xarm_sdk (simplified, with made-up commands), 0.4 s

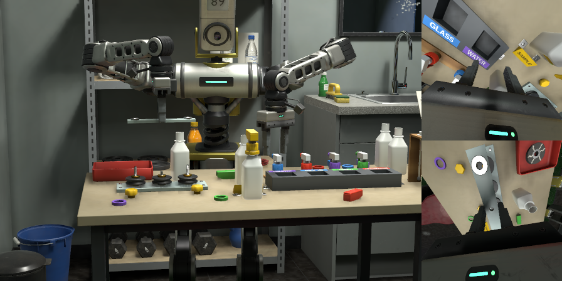R 467 -159 214, 0 0 -100, -99 -15 0, 28. L 446 179 113, 0 0 -100, 59 -80 0, 56. Base. Camera 2453 14 464, -99 -1 -16, -1 100 0
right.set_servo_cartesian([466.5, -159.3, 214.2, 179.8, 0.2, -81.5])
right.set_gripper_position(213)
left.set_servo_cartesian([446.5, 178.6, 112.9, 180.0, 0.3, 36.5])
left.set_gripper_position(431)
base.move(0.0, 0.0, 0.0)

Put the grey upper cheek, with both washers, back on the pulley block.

right.set_servo_cartesian([467.9, -160.7, 185.8, 179.9, 0.2, -81.5])
right.set_gripper_position(3)
left.set_servo_cartesian([446.3, 178.7, 112.9, 180.0, 0.3, 36.4])
